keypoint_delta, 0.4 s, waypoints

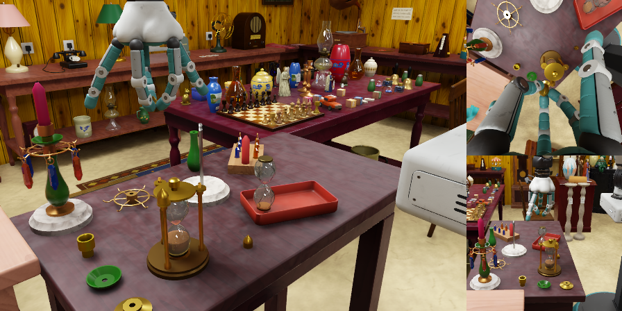R -127 148 612, 1 100 0, 42 0 -91, 13, tips 0 -14 146, 97 -32 142, 8 12 146, -9 12 146, -93 -30 144. Camera 433, 0 37 93, 100 0 0

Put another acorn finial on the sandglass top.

R501586497494500481502500522t500514492i503499498m493490493r507490494l500500500
